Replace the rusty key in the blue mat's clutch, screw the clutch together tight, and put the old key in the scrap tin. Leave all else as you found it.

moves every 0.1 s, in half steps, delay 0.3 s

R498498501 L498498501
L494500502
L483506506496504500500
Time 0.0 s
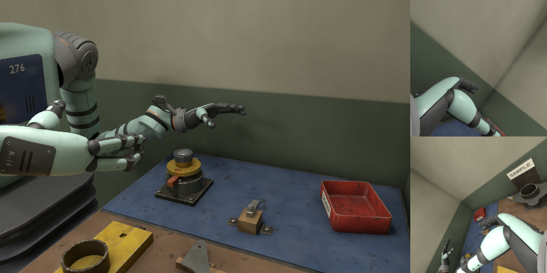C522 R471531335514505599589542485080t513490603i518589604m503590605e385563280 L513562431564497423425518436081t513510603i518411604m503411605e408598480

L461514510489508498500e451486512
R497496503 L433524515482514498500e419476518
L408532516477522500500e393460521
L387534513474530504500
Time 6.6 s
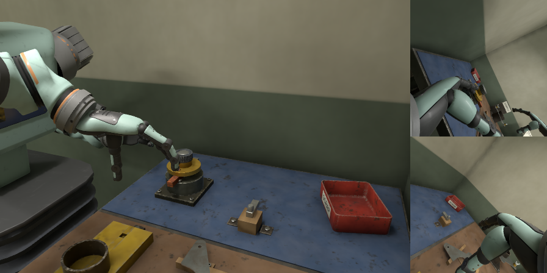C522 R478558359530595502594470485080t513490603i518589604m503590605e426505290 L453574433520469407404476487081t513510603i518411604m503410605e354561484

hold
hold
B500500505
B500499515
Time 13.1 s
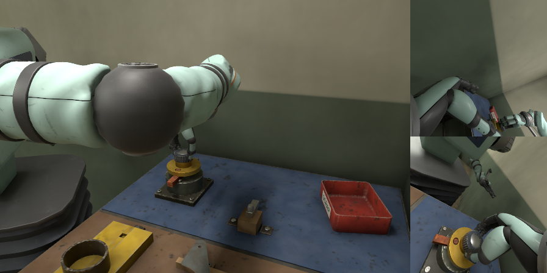C522 R488576412500600500430500571035t513516604i520564605m505563605e484524327 L428574462568469433427475437081t513510603i518411604m503410605e316561451

R497498499500586500500t500499500i500503500m500502500
R497498497500606500500t501499500i500503500m500503500
R499496498499610498500t501497500i500504500m500504500e482444447
R498496501500606500500
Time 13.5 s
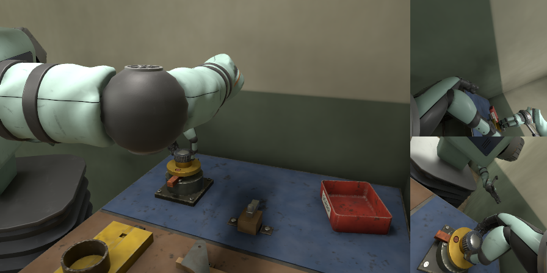C522 R488576412500600499432500574039t513513605i520565606m505565605e485525330 L427574462568469433427475437081t513510603i518411604m503410605e316561450

R496496501502598499500t500497500
R494496502502596499500
R498496501502598499500t499499500
R500494500502604499500t499506500i500495500m500495500
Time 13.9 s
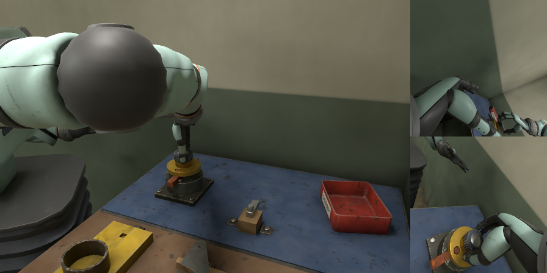C522 R488576412500600498506502600045t514511605i520569606m505569605e482515319 L427574462568469433427476437081t513510603i518411604m503410605e316561450

R501494502502608499500t499505500
R499494503501586497500t500505500i500495500m500495500
R498494501499546498500t500501500m500498500
R497496499499492498500t501510498i499496499m500496499
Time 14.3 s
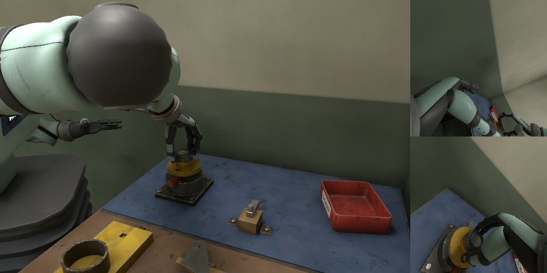C522 R488576412499600500573501568042t513512605i520567606m505567605e482511323 L427574462568469433427476437081t513510603i518411604m503410605e316561451

R497498499500434500500t502520495i499491498m500491497
R499498496498402501500t503527492i499488497m500488496
R499498496500396500500t501525493
R499498498500400500500t500525493i498487497m499486496
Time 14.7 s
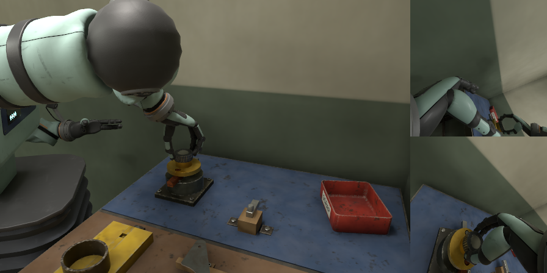C522 R487576412499600500583500556036t513515604i520563605m505564605e484510330 L427574462568469433427475437081t513510603i518411604m503410605e316561451

R502496499500404500500t499523494
R502498499503404501500t499522494i499488498m500487497e504540499
R502498499503398501500t499520495i499489498m500489497
R502496499503392501500t498518496i499491499m501491498
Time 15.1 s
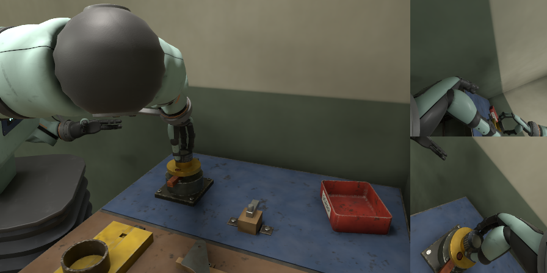C522 R487576412500600498522502598033t514517604i520563605m505564605e481512319 L427574462568469433427476437081t513510603i518411604m503410605e316561451

R501498502501388502500t498515497i499492499m500492498
R499496503501394502500t498511498i500494499m500494499
R499496503501432502500t499504500i500498500m500498500
R498496501500480500500t501500500i500501500m500501500
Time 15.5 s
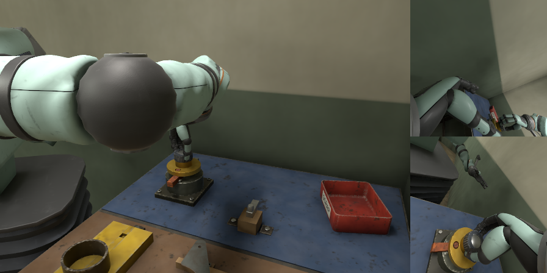C522 R488576412501600499447501585034t514517604i520563605m505564605e483521323 L427574462568469433427476437081t513510603i518411604m503410605e316561451

R498496501500538500500t500499500i500502500
R498498501500586500500i500502500m500502500
R499498498500606500500t500499500i500502500m500503500e481464432
R499496496502608499500t500495500i500504500m500505500
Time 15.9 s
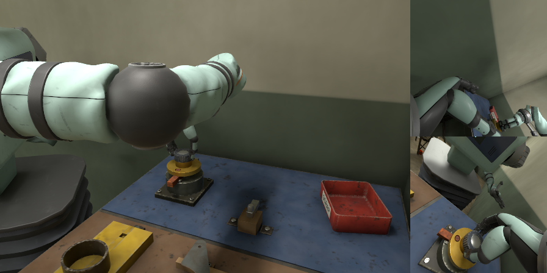C522 R488576412500600499421501562037t515515605i521564605m505565605e486525333 L427574462568469433427475437081t513510603i518411604m503410605e316561450

R497496499501604497500t499495500i499504500m500503500
R496498501500598500500t499497500i499504500m500501500
R496496501501596502500i499500500
R498496501502598499500t499500500i500499500
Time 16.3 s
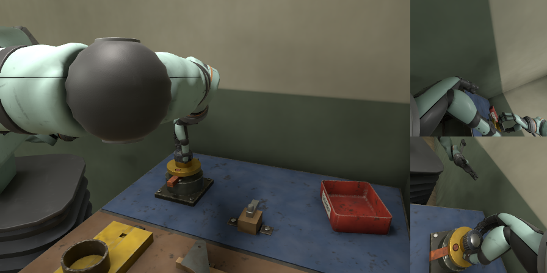C522 R488576411500600499488501599044t514512605i521568605m505568605e482518320 L427574462568469433427476437081t513510603i518411604m503410605e316561450

R501494502501602497500t499505500i500495500m500495500
R501494502501608497500i500495500
R501496502501588497500i500495500m500495500
R499496503501546497500t500504500i500495500m500496500
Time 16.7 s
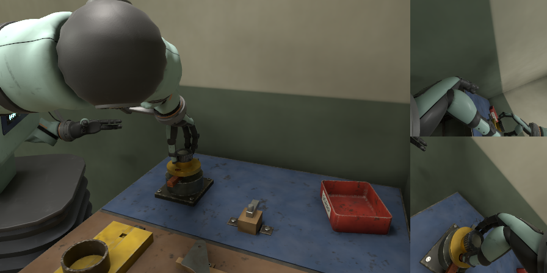C522 R487576412499600499557501582046t513510605i520569605m505569605e482510321 L427574462568469433427476437081t513510603i518411604m503410605e316561451

R498496501499490498500t500504499i500498499m500498499
R499498496498434501500t501515497i500494499m500494498
R498498494498404501500t502525494i499490498m500489497
R499498496500398500500t501526493i499488498m500488497
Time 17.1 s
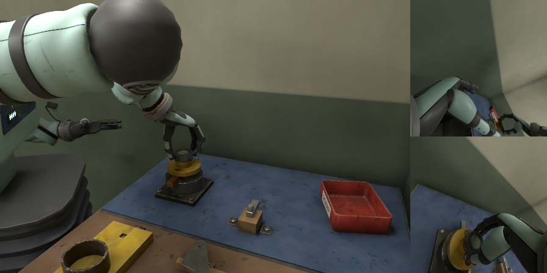C522 R488576412500600501589500546037t512513605i520563605m505564605e484508332 L427574462568469433427475437081t513510603i518411604m503410605e316561450

R499496498500400500500t500525493i498486497m500485496
R502496499502404499500t500523493m500486496
R503496501503406501500t500520494i499487497e504542492
R502496499501402502500t499519495i499489498m500489497
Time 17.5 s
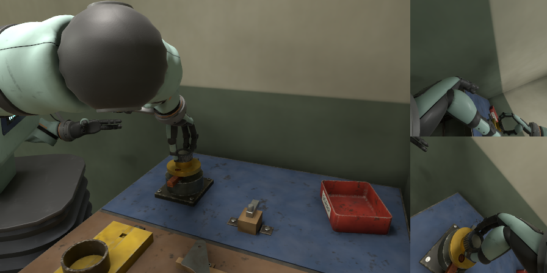C522 R487576412500600498540502592034t514517604i520563605m505564605e482511321 L427574462568469433427476437081t513510603i518411604m503410605e316561451

R502496499501392502500t498517496i499492499m500491498
R500496500503388501500t498515497m500492498
R500496500503394501500t498512498i499494499m500494498
R499496503501428502500t499504499i500497499m500497499
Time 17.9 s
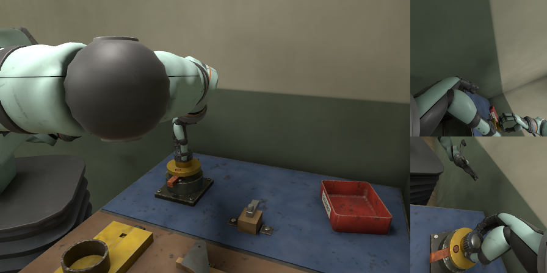C522 R488576412500600498468502595034t514516604i520563605m505563605e482518320 L427574462568469433427476437081t513510603i518411604m503410605e316561451

R499496503t501500500i501500500m500499500
R498496501500532500500t500499500i500501500m500501500
R498496501499582498500t500499500i500502500m500502500e486480439
R499496498499604498500t500499500i499503500m500503500
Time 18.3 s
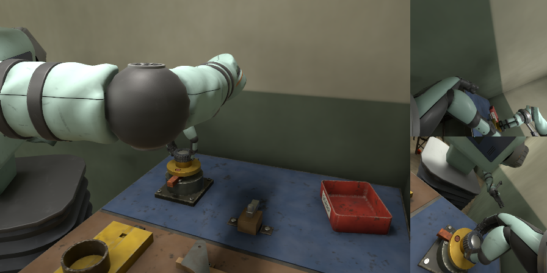C522 R488576412500600500418500558036t514515604i521563605m506563605e486525332 L428574462568469433427475437081t513510603i518411604m503410605e316561450

R499496496500610500500t500495500i500505500m500505500
R497498499502604499500t499496500i499504500m500504500
R498496501502594499500t499497500m500502500
R496496501500592500500i499500500
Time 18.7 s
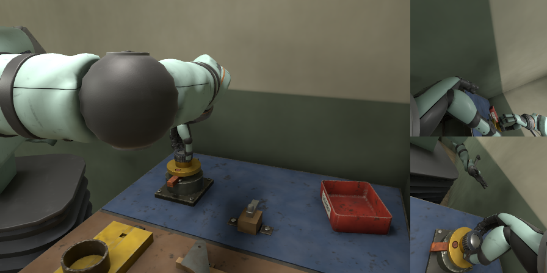C522 R488576412500600498466502594040t514513604i521566605m506566605e483521323 L427574462568469433427476437081t513510603i518411604m503410605e316561450

R498496501500594500500t499500500
R501496502502598499500t499505500i500496500m500496500
R501496502501604497500i500495500m500495500
R500494500501596497500t500505500i500495500m500495500
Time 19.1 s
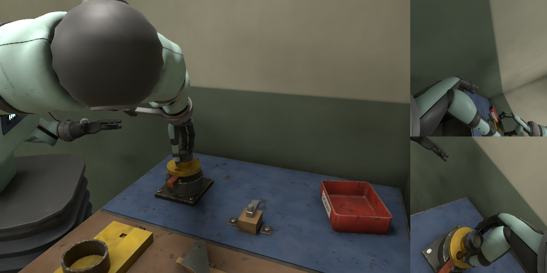C522 R487576412499600498537502593047t513510605i520569605m506569605e481510319 L427574462568469433427476437081t513510603i518411604m503410605e316561451

R500494500501558497500t500504500i500498500m500495500
R498496501499522498500t500502500m500499500
Rt502513498i500495499m500495498
Rt503523495i499490498m499491497
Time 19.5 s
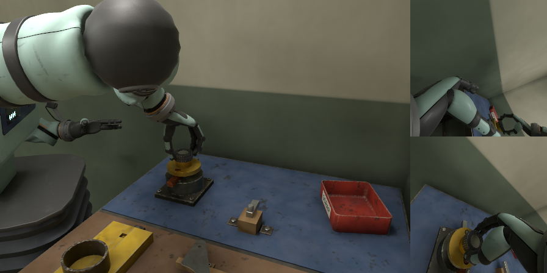C522 R488575412499600501588500548038t512514605i520565605m506565605e484509330 L427574462568469433427475437081t513510603i518411604m503410605e316561450

Rt504527492i499487497m499488496
Rt504525493i499488498
R500496500500488500500i499487498m500488497
R498498501500446500500t503523494i499488498
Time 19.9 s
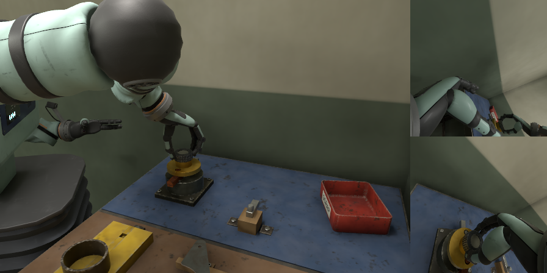C522 R488575412500600500590500543035t512516604i520563605m505563605e484508333 L427574462568469433427476437081t513510603i518411604m503410605e316561451

R498498501500408500500t502521495i499489498m500490498
R497498499500396500500t502518496i499491499m500492498
R497498499500398500500t502514497i499493499m500493498
R497498499500404500500t501512498i499493499m500494499
